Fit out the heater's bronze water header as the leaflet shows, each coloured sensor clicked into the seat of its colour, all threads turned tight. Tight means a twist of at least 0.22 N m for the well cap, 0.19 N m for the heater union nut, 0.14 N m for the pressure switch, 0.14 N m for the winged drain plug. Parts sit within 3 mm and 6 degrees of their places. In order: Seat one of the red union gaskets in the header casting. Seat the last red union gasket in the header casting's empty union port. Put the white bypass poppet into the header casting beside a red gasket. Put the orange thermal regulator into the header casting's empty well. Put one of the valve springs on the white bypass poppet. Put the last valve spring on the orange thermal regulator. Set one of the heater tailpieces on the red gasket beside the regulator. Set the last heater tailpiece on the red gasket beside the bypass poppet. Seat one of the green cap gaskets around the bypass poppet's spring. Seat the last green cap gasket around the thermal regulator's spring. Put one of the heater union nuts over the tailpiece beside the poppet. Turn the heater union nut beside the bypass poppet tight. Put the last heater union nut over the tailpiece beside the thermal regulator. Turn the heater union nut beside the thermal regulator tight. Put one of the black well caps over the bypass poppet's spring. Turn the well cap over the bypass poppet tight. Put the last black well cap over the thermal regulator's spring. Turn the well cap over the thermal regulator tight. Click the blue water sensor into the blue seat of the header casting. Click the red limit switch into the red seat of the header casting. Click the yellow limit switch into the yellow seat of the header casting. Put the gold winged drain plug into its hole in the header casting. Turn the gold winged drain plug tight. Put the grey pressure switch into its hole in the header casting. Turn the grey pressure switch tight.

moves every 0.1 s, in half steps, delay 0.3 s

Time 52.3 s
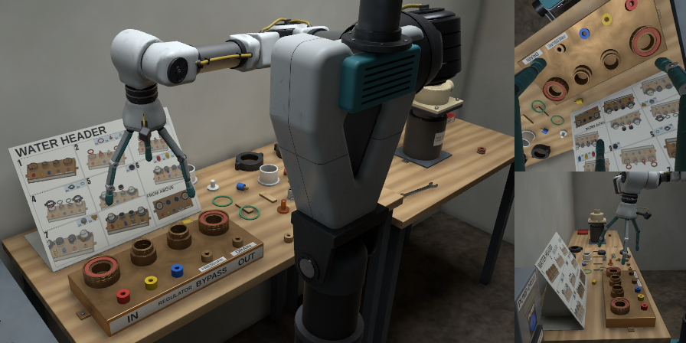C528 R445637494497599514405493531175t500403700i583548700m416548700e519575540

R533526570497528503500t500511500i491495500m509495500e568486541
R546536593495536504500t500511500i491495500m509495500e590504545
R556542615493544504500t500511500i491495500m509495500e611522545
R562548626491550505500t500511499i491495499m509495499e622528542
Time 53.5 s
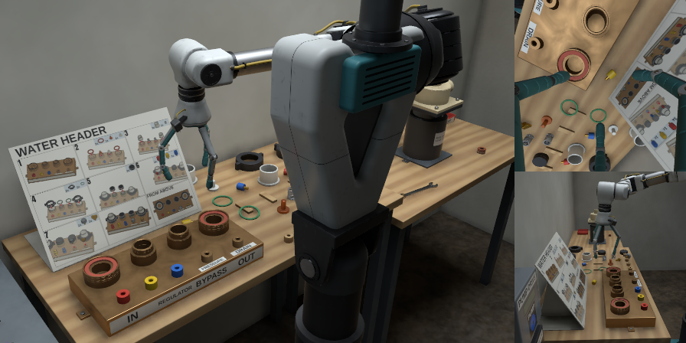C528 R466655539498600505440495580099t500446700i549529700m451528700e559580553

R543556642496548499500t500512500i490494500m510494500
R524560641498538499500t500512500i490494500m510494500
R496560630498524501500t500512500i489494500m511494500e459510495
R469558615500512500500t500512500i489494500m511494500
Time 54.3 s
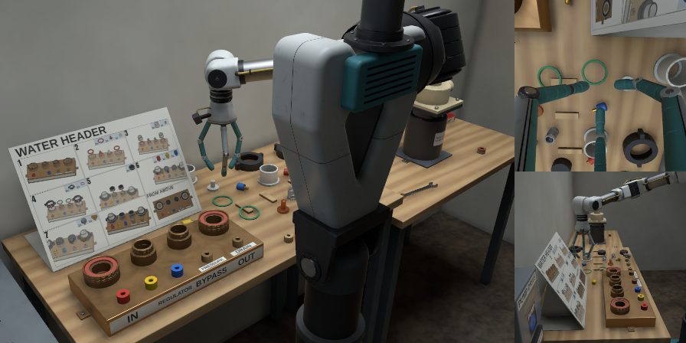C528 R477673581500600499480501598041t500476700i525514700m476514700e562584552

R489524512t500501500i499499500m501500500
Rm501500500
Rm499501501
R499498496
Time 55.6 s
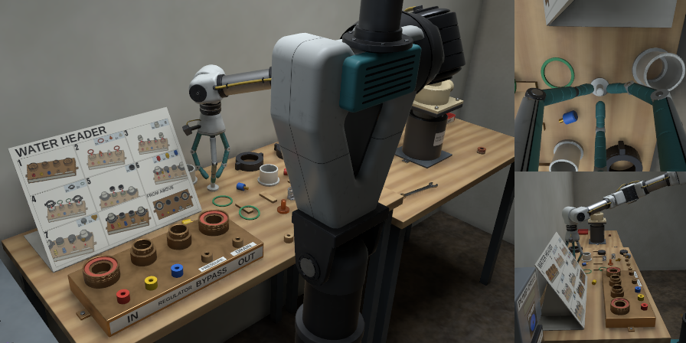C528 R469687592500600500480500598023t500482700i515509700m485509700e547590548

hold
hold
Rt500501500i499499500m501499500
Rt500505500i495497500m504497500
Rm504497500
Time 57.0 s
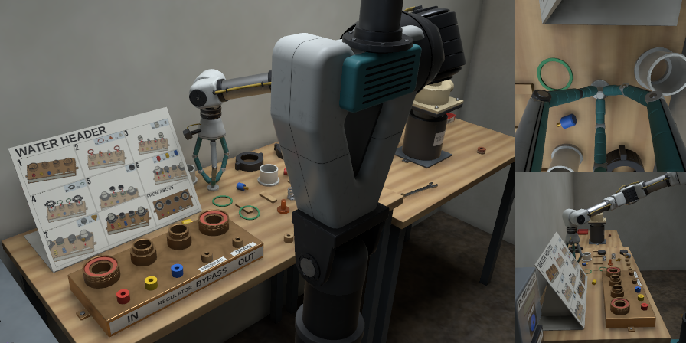C528 R469689592500600500480500598009t500489699i509505700m490506699e546591547

R501390498501486502500e526450526
R499364484500474500500e531436528
R498352463500464500500
R490370424500454500500
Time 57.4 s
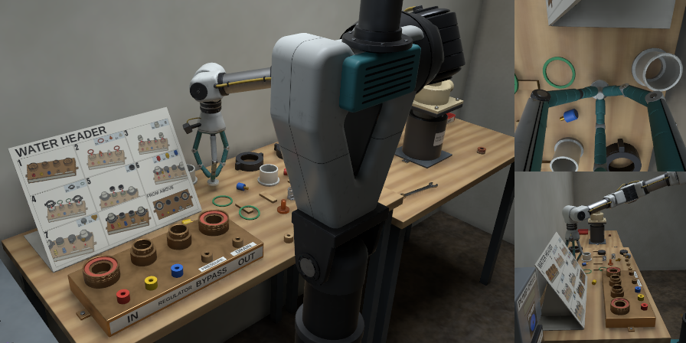C528 R469679592499600500477500597008t500489699i509505699m490506699e550587550

R484402386500452500500
R480446354499450498500
R475482336499450498500e506500500
R476504330499450498500
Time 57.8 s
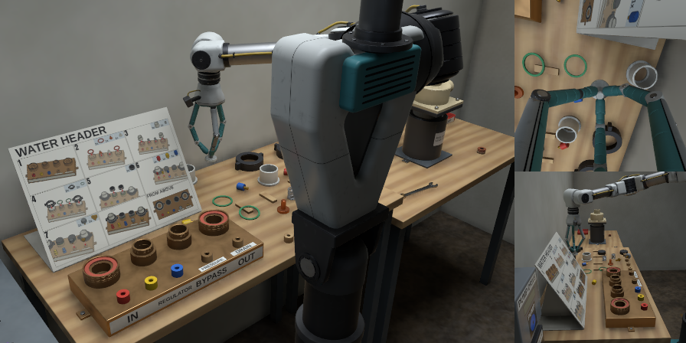C528 R468659583499600501456499590008t500489699i509505699m490506699e556578554

R475516328499448498500
R475520328499448498500
R475520328500450500500
R476520330498450501500
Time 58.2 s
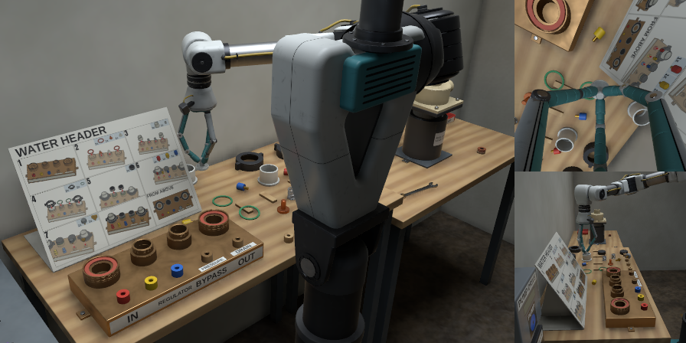C528 R464657560499600501435499576008t500489699i509505699m490506699e557578554

R475518336498452501500e449524482
R479518350499456498500e446520480
R481516368500462500500e448518480
R486512394498470501500e457516481
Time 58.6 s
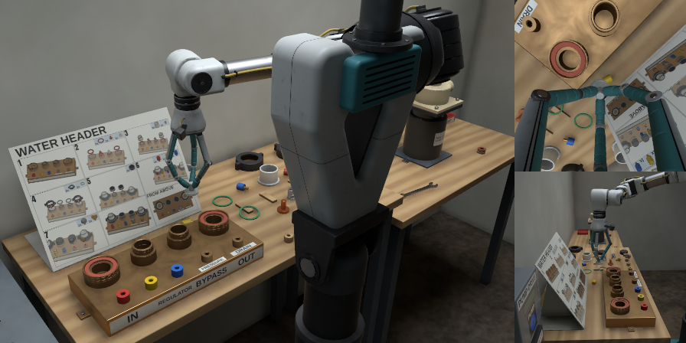C528 R460660533499600501416499555008t500489699i509505699m490506699e551582552

R489510418498476501500i486492494m513491495
R493506446498484501500
R495502470
hold
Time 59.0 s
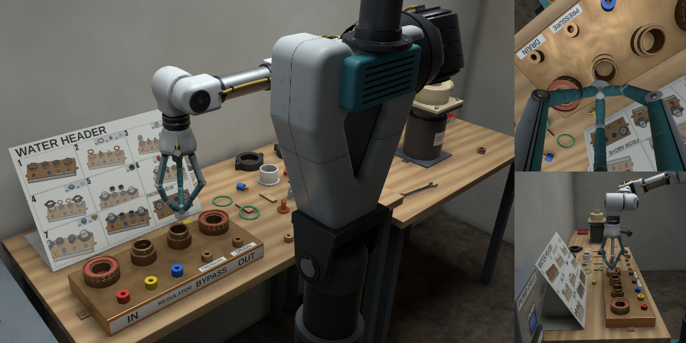C528 R457663511499600500406499535008t500489699i509505699m490506699e541586548

hold
hold
R498508499498500499500
R496520499496500499500
R496532499
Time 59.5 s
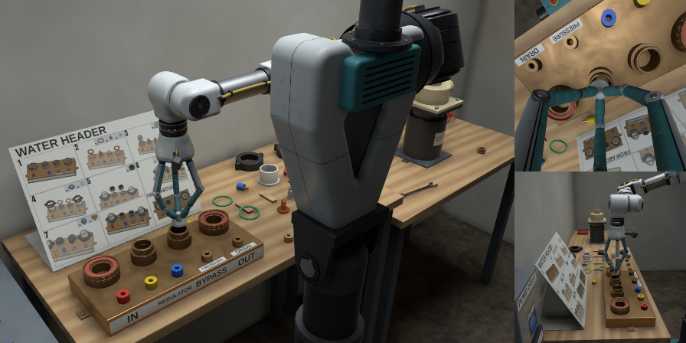C528 R456664507499600500405499531008t500489699i508505699m490505699e539587547

R498538499496502499500
R499536496
R499530496500500500500
R499520496
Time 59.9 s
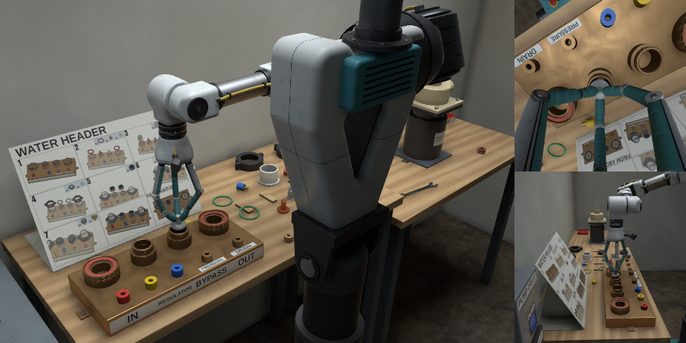C528 R456668507500600498405500531008t500489699i508505699m490505699e539589546

hold
hold
hold
hold
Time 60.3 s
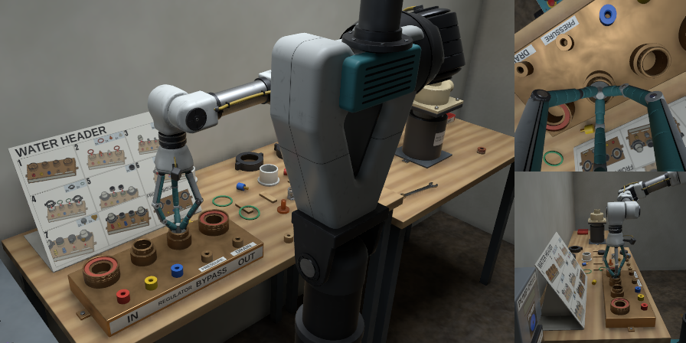C528 R456672507500600497405501531008t500489699i508505699m490505699e539591545

R499496498t500505498i493496497m507495497
R499494498t500501500i500500501m500500501
Rt500499500i501500500m499500500
R499494498t500498500i501501500m499501500
R501490498t500498500i501501499m499501499
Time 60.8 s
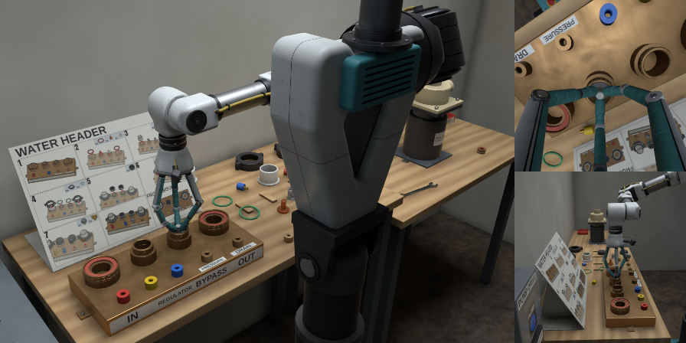C528 R456673507500600497405501531010t500489699i509506700m489506700e539591545

R501484498
R501472498i501501500
R499458496i502501500
R499442496t500499500
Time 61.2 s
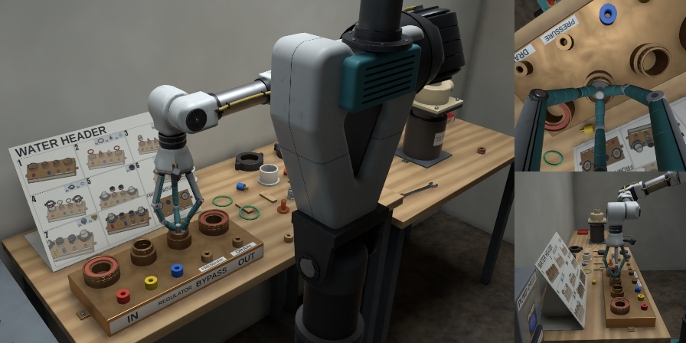C528 R456671507500600497405501531014t500486699i510507699m488507699e540590545

R499436496
R499448498i501500500
hold
hold
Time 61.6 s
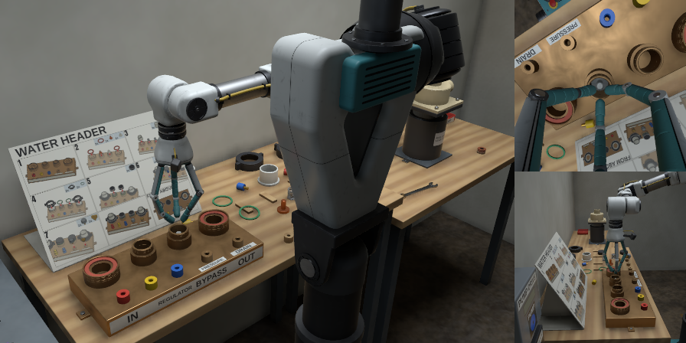C528 R456665507500600497405500531015t500486699i512508699m488507699e539588546

hold
hold
R513502509500504500500t500497500i503501500m497502500e517494508
R529508523500510500500t500495500i504502500m496503500
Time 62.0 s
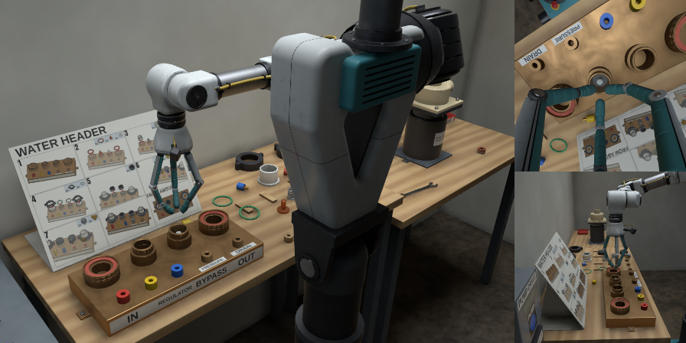C528 R456660508500600497405501531016t500485699i513508699m488507699e539586547

R554516543502518499500m496502500
R574522560502524499500
R593528575502528499500
R604532584500532500500
R612534592502534499500e634494515
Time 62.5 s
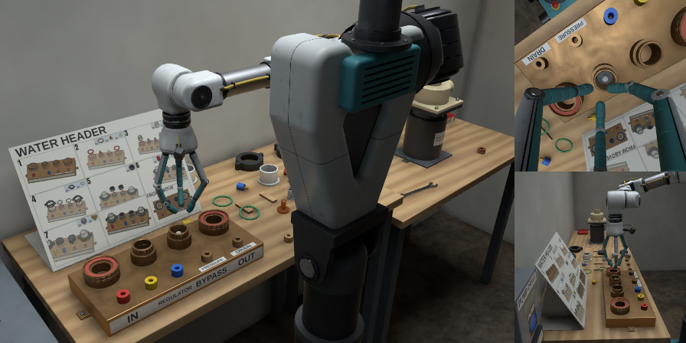C528 R459661511500600497407501536024t500481699i516509699m484509699e544585549

R615534594501536498500
R615534594501536498500
R615534594501536498500
R615534596502536499500
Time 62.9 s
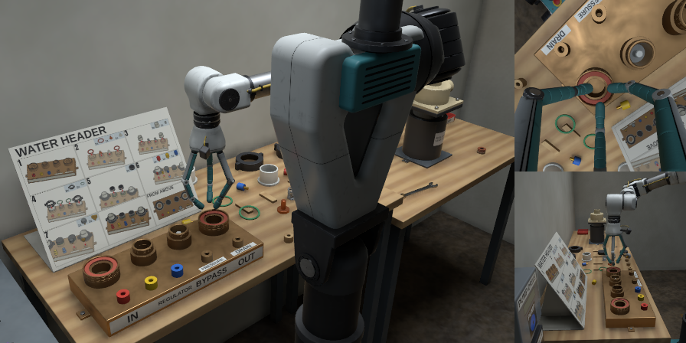C528 R478667526499600498415500553026t500481699i517510699m483509699e568585552

R615534594502536499500
R610534591502534499500e605478482
R602532585502532499500e591474482
R588526574502528499500
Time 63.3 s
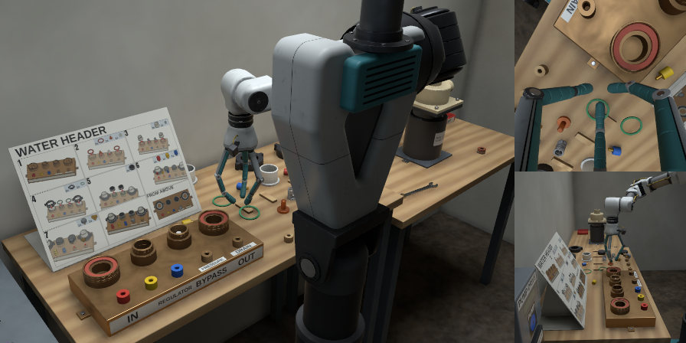C528 R496673542500600499428501569026t500481699i517510699m483509699e588583551

R577522563502524499500
R560516549502518499500
R546512537502514499500
R529506521
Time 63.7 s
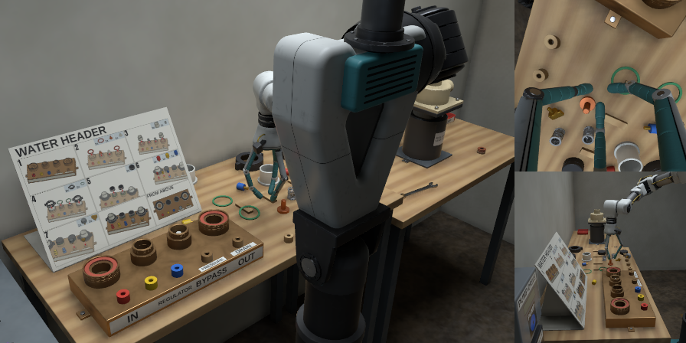C528 R513679556500600499441501581026t500481699i517510699m483509699e601580548

hold
hold
R499498498
hold
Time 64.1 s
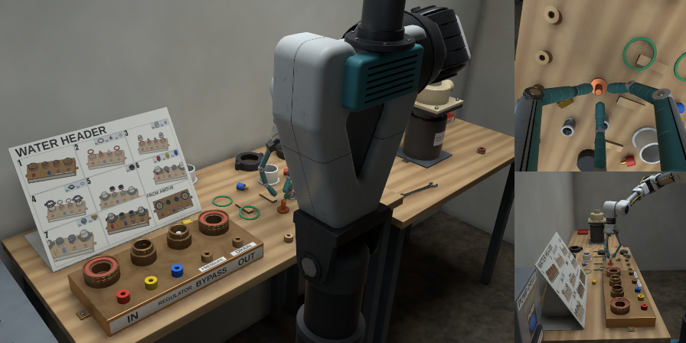C528 R520681562500600500447500585026t500481699i517510699m483509699e606579547

hold
R501512498
R502526499
R502534499
R501534498
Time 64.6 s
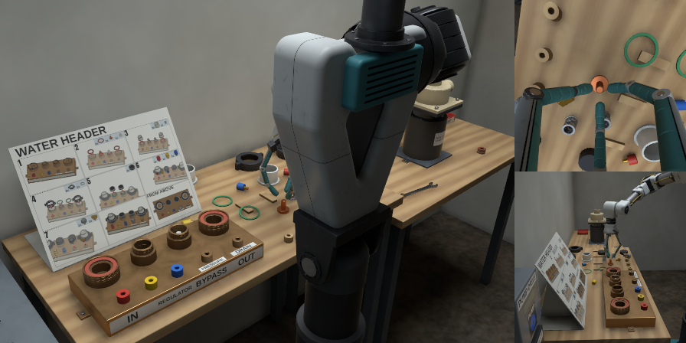C528 R520681563500600500447500585026t500481699i517510699m483509699e606579547

R501522496
hold
hold
hold
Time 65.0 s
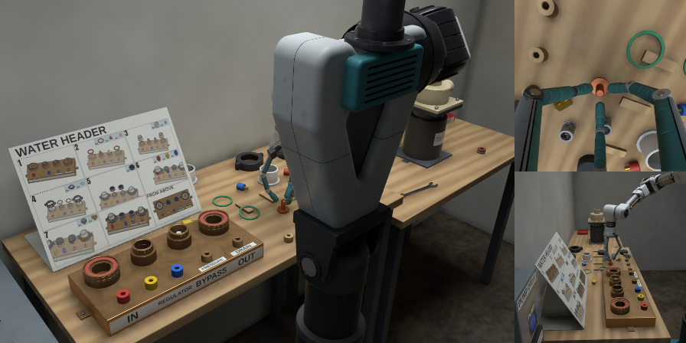C528 R520687563500600500447500585026t500481699i517510699m483509699e604581547

R499498498
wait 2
Rt500502500i498499500m502499500
Rt500504500i496498500m504498500
Rt500504500i496498500
Rt500504500i496498500m504498500
Rt500504500i496498500m504498500
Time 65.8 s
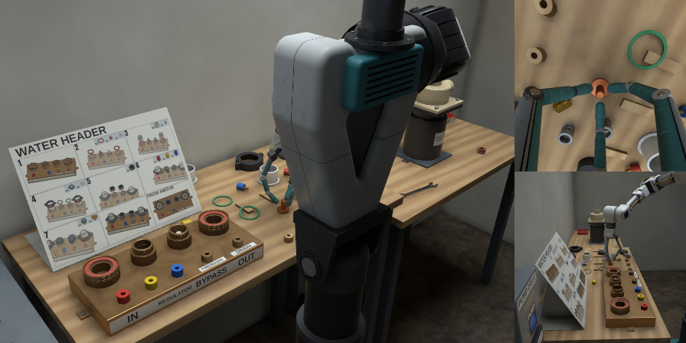C528 R520687563500600500447500585023t500482699i516509699m484509699e604581546

Rt500504500i496498500m504498500
Rt500504500i496497500m504498500
Rt500501499i498499499m501499499
Rt500504498i493496497m506496497
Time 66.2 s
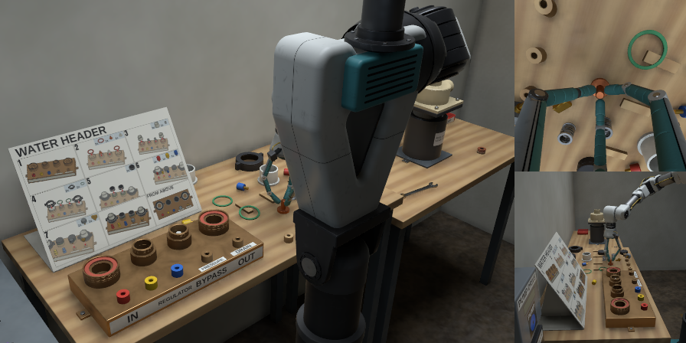C528 R520687563500600500447500585013t500486699i511507699m489507699e604581546

Rt500509497i488493495m512493495
R499494498t500511496i486492494m514492494
R499478498m513493495
R499454496
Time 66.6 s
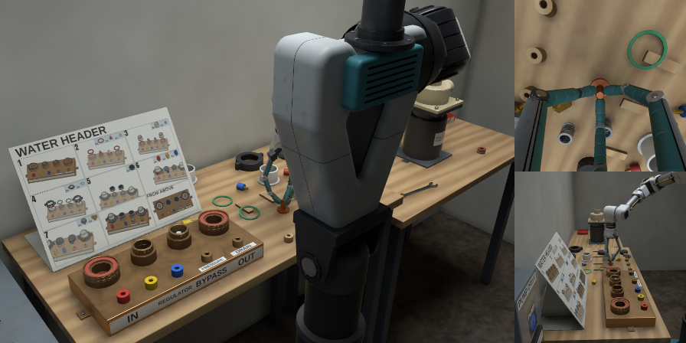C528 R520687563500600500447500585010t500488699i510506699m490505699e604581546

R499422496500498500500t500509497i487491494
R493398492500494500500
R468392470500486500500e497464511
R438400443500480500500
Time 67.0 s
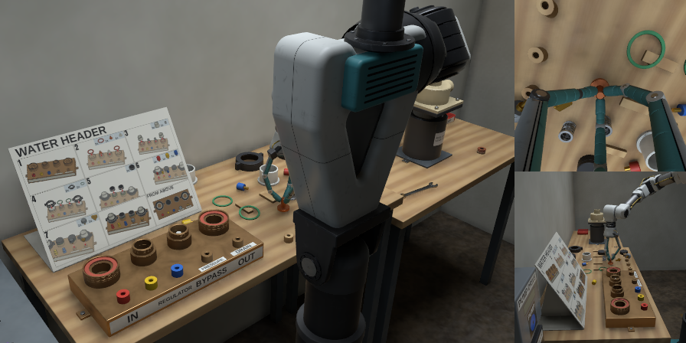C528 R521684563500600500447500585009t500489698i509506699m491506699e606579547

R408420419500474500500
R391440405499472498500
R383458397499472498500
R380470393500472500500e381522522
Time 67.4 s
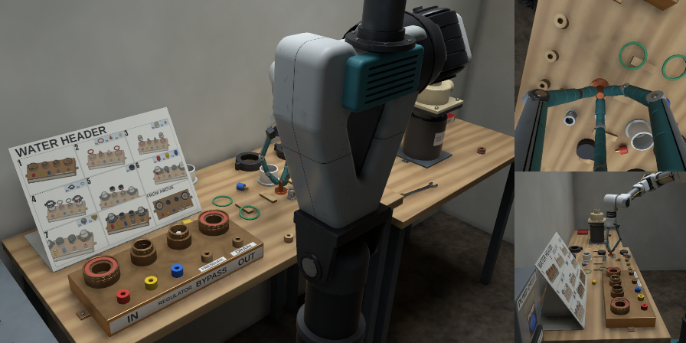C528 R515668558499600500441500581009t500489698i509506699m491506699e602575549

R380478393500472500500e376520517
R380482393500472500500
R380486393500472500500
R380488393500472500500
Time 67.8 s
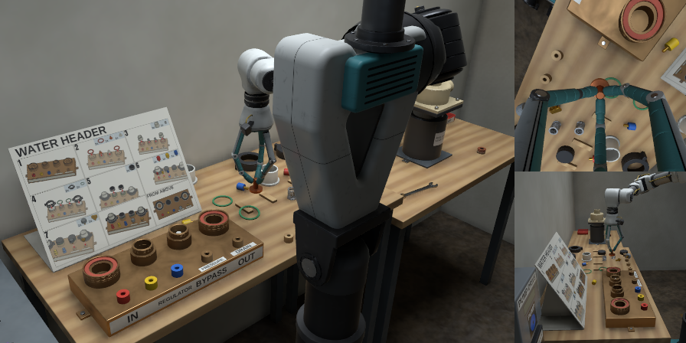C528 R496661542500600500429500570009t500489698i509506699m491506699e583579553

R379488391501472502500
R379488391501474502500e358512477
R377490392501474502500e358508468
R380492393501474502500e359504460
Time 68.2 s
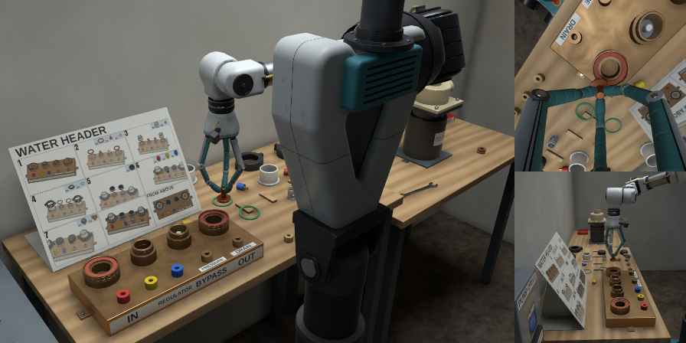C528 R476659525500600500419500558009t500489698i509506699m491506699e560583553

R384494396500472500500
R391498403500474500500
R404502413501478502500
R419508428501482502500
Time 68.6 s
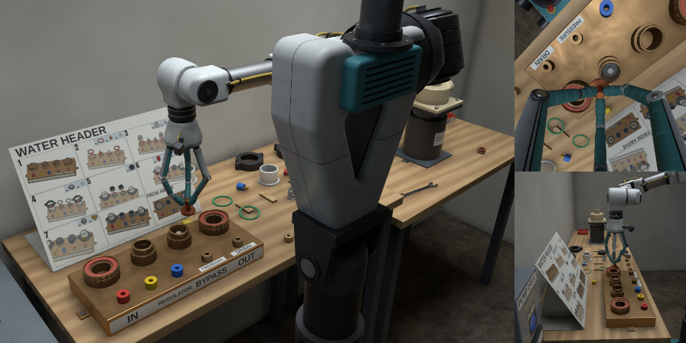C528 R456658508500600500411500546009t500489698i509506699m491506699e536584546

R443516448501488502500
R465524466501492502500
R482522482
hold
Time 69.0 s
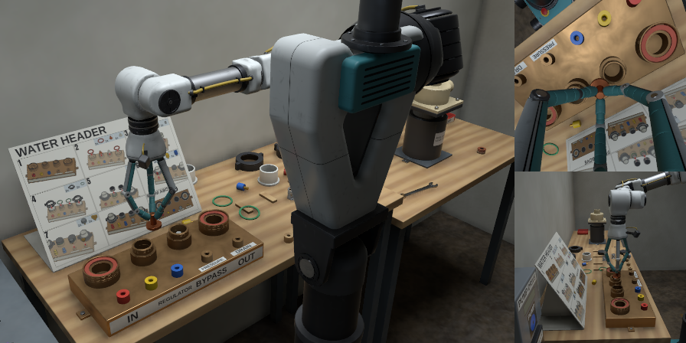C528 R441659495500600500406500534009t500489698i509506699m491506699e520586538

hold
hold
hold
R503510495499500502500
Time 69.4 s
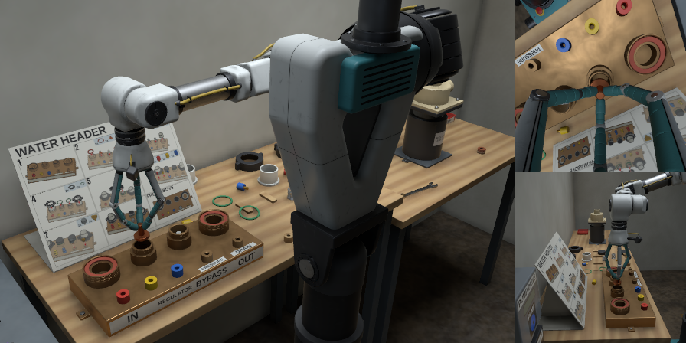C528 R437662492500600500405500532009t500489698i509506699m491506699e518587536

R505524494497498503500
R505538494
R503544497
R501544498
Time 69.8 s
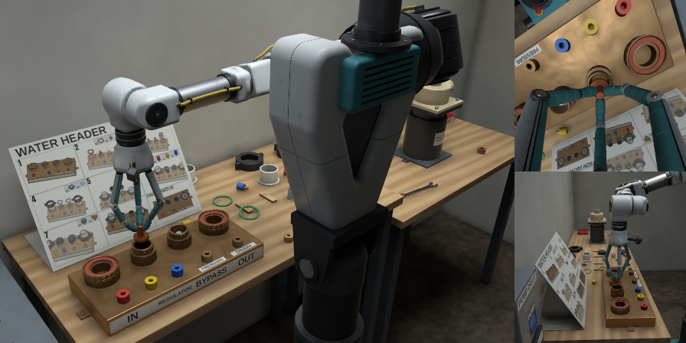C528 R438664492499600500405499532009t500489698i509506699m491506699e519588536

R499538496e503512495
R499524498
hold
hold
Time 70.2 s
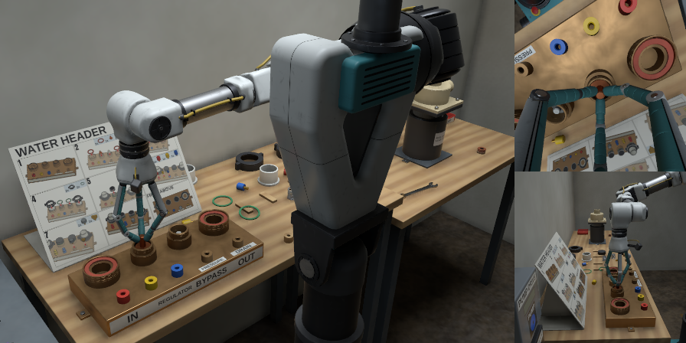C528 R438671492498600499405499531009t500489698i509506699m491506699e520592535

hold
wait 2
R501496496t500506498i490493496m510494496
Rt500502500i497498499m503498499
R499494496t500499500i501500500m499500500
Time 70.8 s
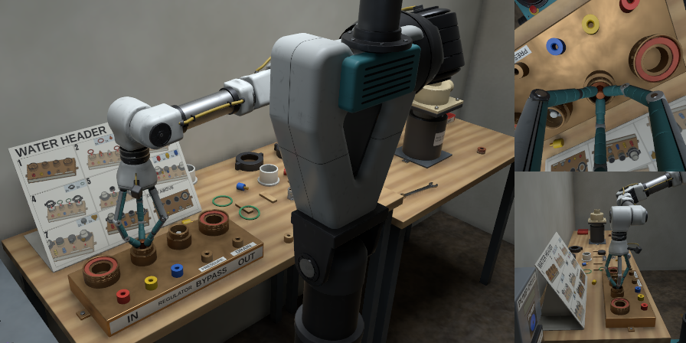C528 R438673492498600499405499531009t500489698i509506699m491506699e520592535

R499494498i501501500m499501500
R499490498t500499500i501501500m498501500
R499484498t500498500i501501500
R501472498i502501500m498501500
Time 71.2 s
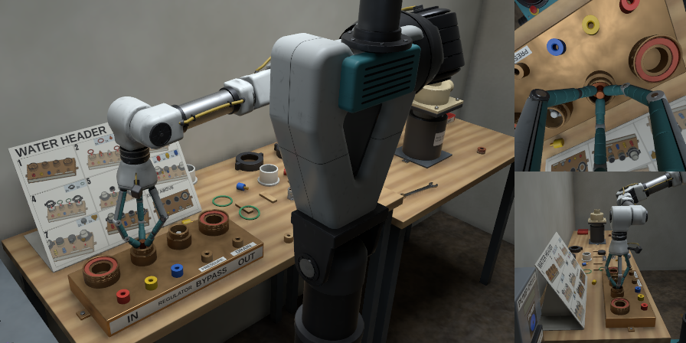C528 R438672492498600499405499531012t500487699i511507700m489506699e520592535

R501458496i502501500m498501500
R499442496t500499500i502501500
R499436496m499501500
R499450498t500499501
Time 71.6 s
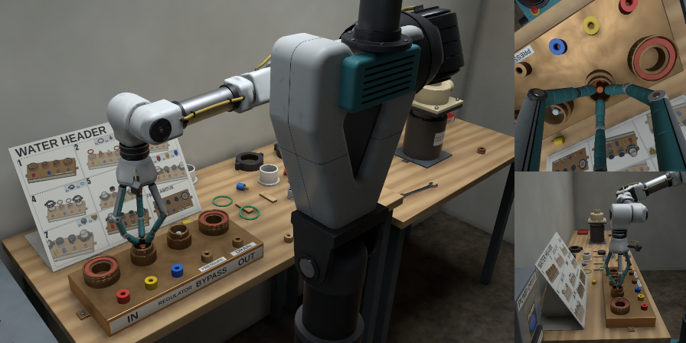C528 R438669492498600499405499531017t500485699i513508700m487507699e520590536

R501470498
Rm499500500
hold
hold
